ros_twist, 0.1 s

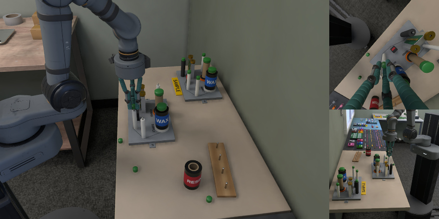R 432 -75 133, 0 0 -100, 63 78 0, 16. Base. Camera 11 -723 718, 52 58 -62, 75 -66 0

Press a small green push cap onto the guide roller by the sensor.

twist: {linear: {x: -0.002, y: 0.003, z: -0.025}, angular: {x: 0.00, y: 0.00, z: 0.00}}
gripper: {position: 0.008}
cmd_vel: {linear: {x: 0.000, y: 0.000}, angular: {z: 0.00}}
